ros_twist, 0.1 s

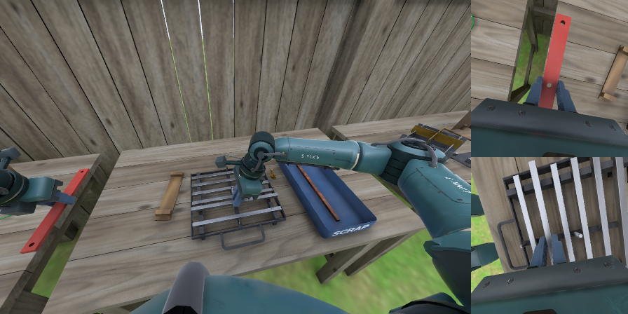R 420 -89 79, 0 31 -95, 100 -2 0, 12. L 480 386 136, 42 -1 -91, -1 -100 0, 28. Base. Head -13 40. Camera 113 -18 522, 75 -17 -64, -22 -98 0

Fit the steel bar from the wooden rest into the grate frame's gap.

right_twist: {linear: {x: 0.003, y: 0.001, z: -0.027}, angular: {x: 0.00, y: 0.00, z: 0.00}}
right_gripper: {position: 0.000}
left_twist: {linear: {x: 0.000, y: 0.000, z: 0.000}, angular: {x: 0.00, y: 0.00, z: 0.00}}
left_gripper: {position: 0.000}
cmd_vel: {linear: {x: 0.000, y: 0.000}, angular: {z: 0.00}}
head: {pan: 0.00, tilt: 0.00}
